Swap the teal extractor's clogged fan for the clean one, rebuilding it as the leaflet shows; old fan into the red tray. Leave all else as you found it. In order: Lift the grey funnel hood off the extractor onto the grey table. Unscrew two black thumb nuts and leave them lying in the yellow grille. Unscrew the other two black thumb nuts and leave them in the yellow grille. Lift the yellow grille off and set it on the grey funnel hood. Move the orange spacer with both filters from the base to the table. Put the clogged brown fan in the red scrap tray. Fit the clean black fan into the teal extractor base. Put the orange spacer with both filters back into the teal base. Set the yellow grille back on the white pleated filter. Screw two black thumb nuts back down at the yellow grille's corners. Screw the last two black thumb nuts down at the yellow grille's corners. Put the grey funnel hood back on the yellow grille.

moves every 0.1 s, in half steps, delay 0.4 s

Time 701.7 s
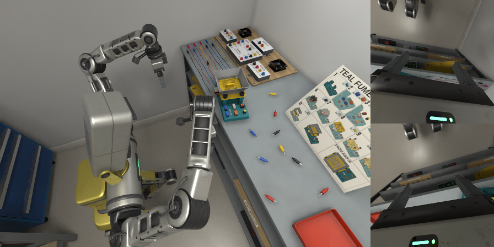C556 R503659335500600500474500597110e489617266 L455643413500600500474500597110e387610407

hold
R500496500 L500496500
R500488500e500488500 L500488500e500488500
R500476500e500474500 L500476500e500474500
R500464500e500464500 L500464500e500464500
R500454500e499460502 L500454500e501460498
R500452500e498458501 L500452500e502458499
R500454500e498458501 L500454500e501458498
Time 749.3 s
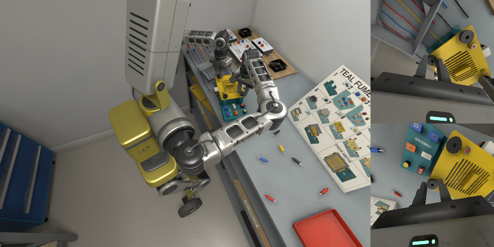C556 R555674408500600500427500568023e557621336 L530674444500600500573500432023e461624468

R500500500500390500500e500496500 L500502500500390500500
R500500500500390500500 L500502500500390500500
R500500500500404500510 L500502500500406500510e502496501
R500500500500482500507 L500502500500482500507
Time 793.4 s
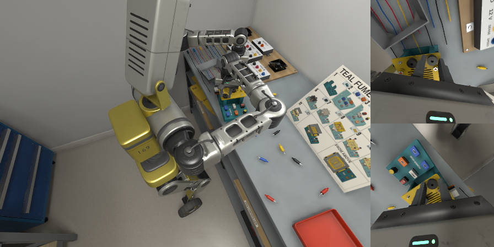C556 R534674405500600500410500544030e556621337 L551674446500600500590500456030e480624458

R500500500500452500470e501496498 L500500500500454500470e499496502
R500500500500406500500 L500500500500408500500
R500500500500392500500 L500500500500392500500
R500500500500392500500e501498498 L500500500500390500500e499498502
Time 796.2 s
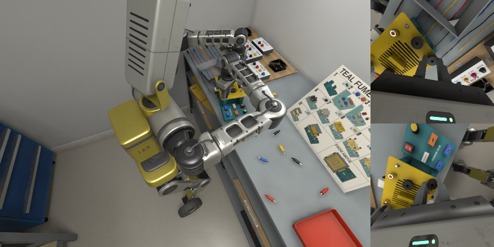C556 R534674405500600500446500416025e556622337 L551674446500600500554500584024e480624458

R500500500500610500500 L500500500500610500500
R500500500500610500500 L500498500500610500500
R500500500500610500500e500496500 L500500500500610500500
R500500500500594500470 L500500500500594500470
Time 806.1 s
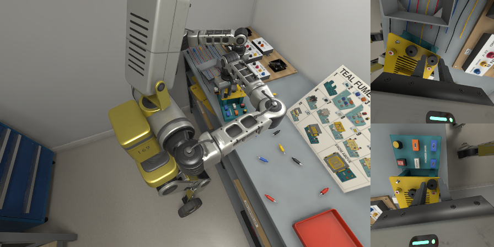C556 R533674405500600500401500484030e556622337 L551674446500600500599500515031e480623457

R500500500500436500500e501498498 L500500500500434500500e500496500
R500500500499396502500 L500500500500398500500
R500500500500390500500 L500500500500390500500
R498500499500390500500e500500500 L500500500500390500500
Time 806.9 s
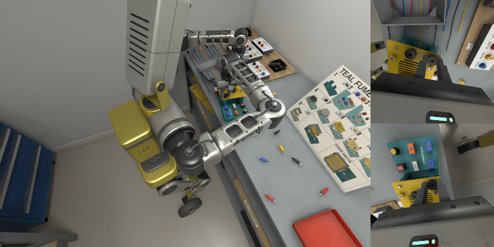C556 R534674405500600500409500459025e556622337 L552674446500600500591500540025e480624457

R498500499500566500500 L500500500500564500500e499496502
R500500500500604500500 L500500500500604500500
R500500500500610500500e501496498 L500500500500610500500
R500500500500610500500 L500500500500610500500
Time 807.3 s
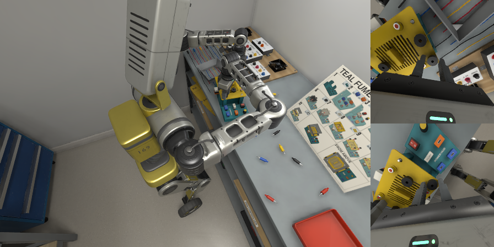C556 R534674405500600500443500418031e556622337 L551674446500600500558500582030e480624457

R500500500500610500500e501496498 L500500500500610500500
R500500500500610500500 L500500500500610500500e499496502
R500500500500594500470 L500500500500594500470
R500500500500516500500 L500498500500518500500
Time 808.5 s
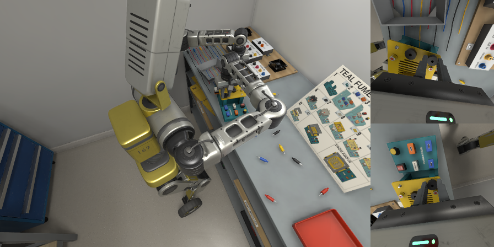C556 R534674405500600500409500459024e556622337 L551674446500600500591500541024e480624458

R498500499499564502500 L500500500500566500500
R500498500500604500500 L500500500500602500500
R500502500498610499500e498496501 L500502500500610500500
R500500500500610500500 L500500500500610500500e499496502
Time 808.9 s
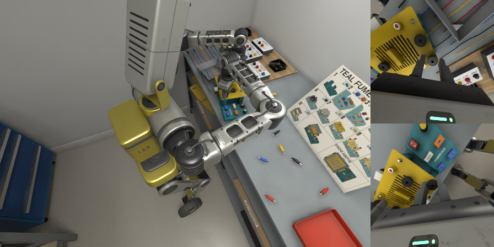C556 R534674405500600500443500418032e556622337 L551674446500600500558500582030e480624458

R500498500500610500500 L500498500500610500500
R500498500500610500500 L500496500500610500500
R500504500500594500470 L500504500500594500470
R501500502500518500500 L502500501500518500500e499496502
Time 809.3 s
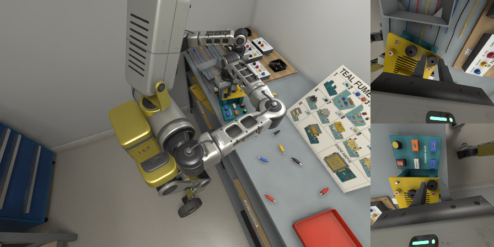C556 R534674405500600500401500485030e556621337 L551675446500600500599500515030e480624458

R500500500500436500500 L500500500500436500500
R500500500500396500500 L500500500500396500500
R500500500500390500500 L500500500500390500500e499500502
R500500500500390500500 L500500500500390500500
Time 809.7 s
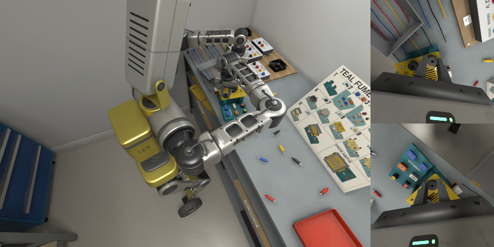C556 R534674405500600500407500538024e556621337 L551674446500600500593500462024e480624457

R498500499500390500500 L500500500500390500500
R498500499500390500500e500498500 L500500500500390500500e502498501
R498500499500398500500 L500500500500398500500
R498500499500436500500 L498500499500436500500
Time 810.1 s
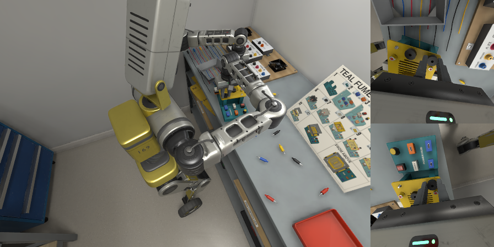C556 R534674405500600500409500459023e556622337 L551674446500600500591500540024e480624458

hold
hold
hold
R498492499 L498492499
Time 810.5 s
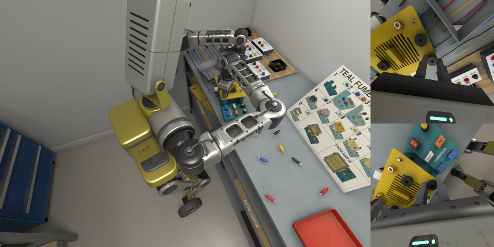C556 R534674406500600501455501411023e556622337 L552674446500600500545500589024e480624458

R498486499 L498486499
R498488499 L499488498
R500494500500500500500
hold
R500500500
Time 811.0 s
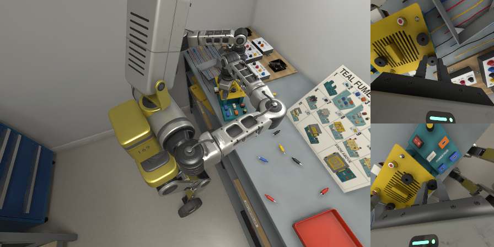C556 R534673405500600500456500410023e556621337 L551673446500600500544500590024e480623458

hold
hold
hold
hold
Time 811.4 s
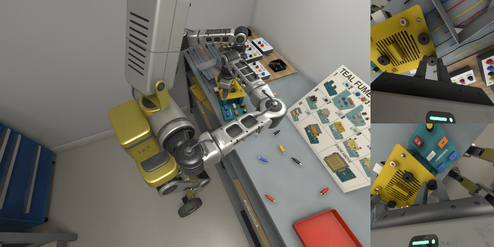C556 R534672405500600500456500410023e556621337 L551672446500600500544500590024e480623458

R504500501500516500500
R510500501500532500500 L500500500500502500500
R512500501500536500500 L497500497500516500500
R512500501500538500500 L492500492500530500500
R512500503500538500500 L489500489500536500500
R512500503500538500500e501496498 L489500489500538500500
R512500501500538500500e500492500 L490500489500538500500e493494504
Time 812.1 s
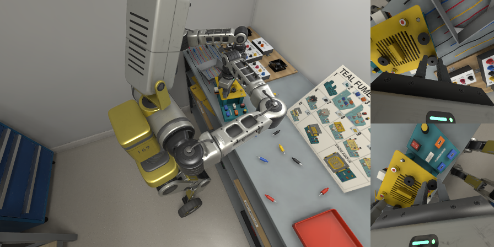C556 R535672406500600500440500420023e556621337 L551672446500600500549500587024e480623458

R512500501500538500500 L490500489500538500500
R512500503500536500500 L489498489500538500500
R512500503500536500500 L489500489500536500500
R510500501500538500500 L490500489500536500500
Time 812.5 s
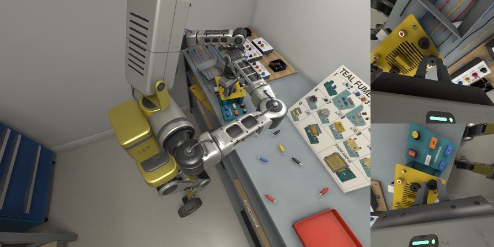C556 R538672406500600500420500441023e557620336 L549672443500600500571500570024e478623459

R510500501500538500500 L490500489500538500500
R510500503500536500500 L489500489499538502500
R508504502500534500500 L490500489499538502500
R506512502500520500500 L492502490500536500500
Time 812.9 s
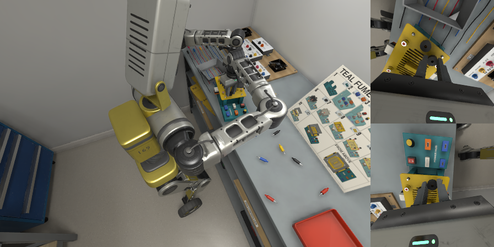C556 R540672406500600500406500466023e557621336 L546672441501600500588499547024e477623460

R504520499500506500500 L492504492500532500500
R502514501 L495512495500520500500
R502504501500500500510 L497518497
R500500500500500500509 L498514499e499498502
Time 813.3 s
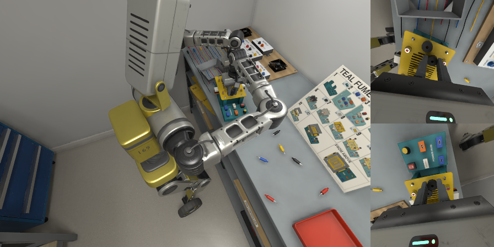C556 R542673407500600500401500489023e557622336 L544672438500600500598500520024e476624461

hold
hold
R502498501 L500500500500500500510
R500480500 L500500500500500500509
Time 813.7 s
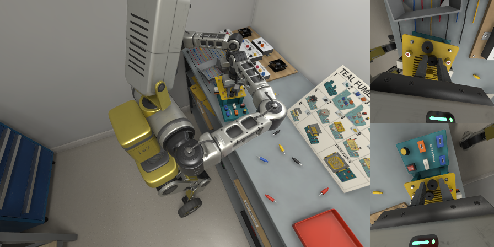C556 R542675407500600500401500489032e557623336 L543675438500600500599500511024e475624461

R499464498e501476498 L500498500
R496464493500506500500e502474494 L500486500
R494472484500514500500 L500474500
R491482473500522500500 L500466500
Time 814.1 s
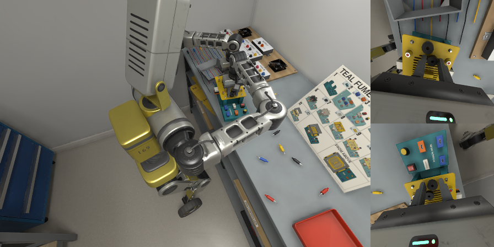C556 R543674407500600500401500489032e557622336 L543675438500600500599500511033e475624461

R485488465500528500500 L501466498500492500500
R482492460500532500500 L501480498500454500500
R482494460500534500500 L500494500500414500500
R484494460500534500500 L499500502500394500500
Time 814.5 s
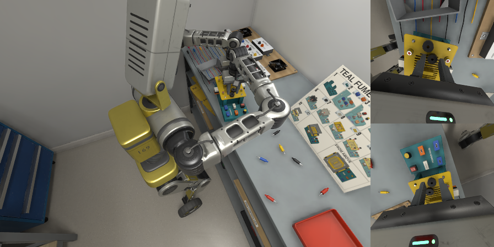C556 R541667403500600500400500499032e558618333 L543670438500600500599500511033e475622461

R482492460499534502500 L499502502500390500500e500496500
R482492458499532502500 L500500500500390500500
R484494459498532499500 L499500498500396500497
R483494462498532499500e507490473 L498500485500426500500
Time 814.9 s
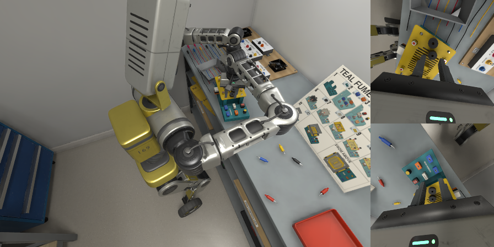C556 R537666394501600501403500524032e561617326 L543668438500600500579500561033e475621461

R484494467500536500500e504486478 L499500473500456500500
R491496479500562500500e502486484 L499500465500468500500
R498500493499592502500 L498500462500472500500
R500500500499606502500 L497498464500472500500
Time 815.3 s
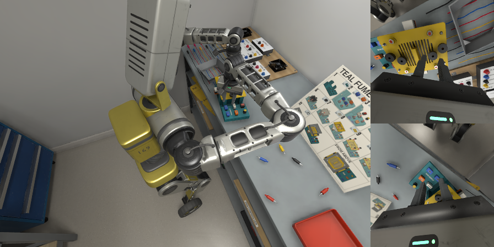C556 R533664386501600500412500547032e562615320 L543668436500600500519500598030e476621461

R502500501500600500500 L499498467500474500500
R500500500500562500500 L499500479500486500500
R500500500500522500500 L500500494
hold
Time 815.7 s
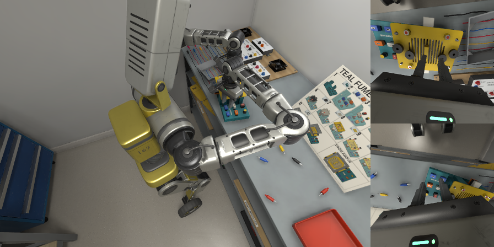C556 R532664383500600500456500590032e563613318 L543668428500600500496500600030e478621459

hold
hold
hold
hold
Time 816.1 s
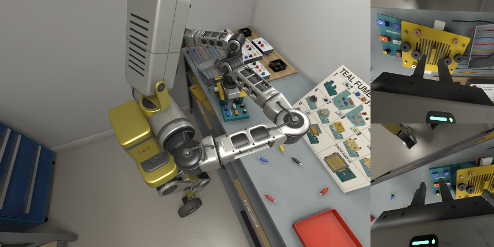C556 R532664383500600500482500598032e563613318 L543667426500600500490500599030e479621458

L500518500
L499534502500498500500
L499540502e499514502
L500536500e499510502
L500522500
L499508502
